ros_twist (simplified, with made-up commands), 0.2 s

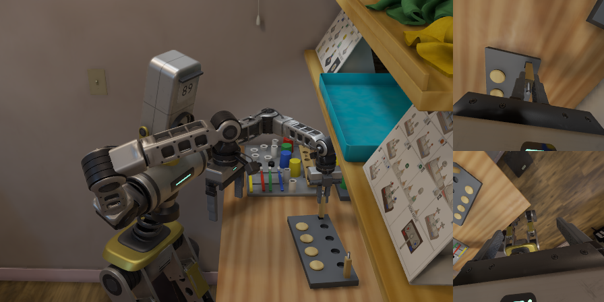R 367 -167 1230, 0 0 -100, 0 -100 0, 110. L 408 411 943, 0 1 -100, 81 59 1, 15. Base. Camera 936 -1092 1932, -47 76 -46, 85 52 -1

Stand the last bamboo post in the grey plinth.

right_twist: {linear: {x: 0.000, y: 0.000, z: 0.000}, angular: {x: 0.00, y: 0.00, z: 0.00}}
right_gripper: {position: 0.110}
left_twist: {linear: {x: -0.005, y: -0.002, z: -0.043}, angular: {x: -0.04, y: -0.02, z: 0.05}}
left_gripper: {position: 0.009}
cmd_vel: {linear: {x: 0.000, y: 0.000}, angular: {z: 0.00}}
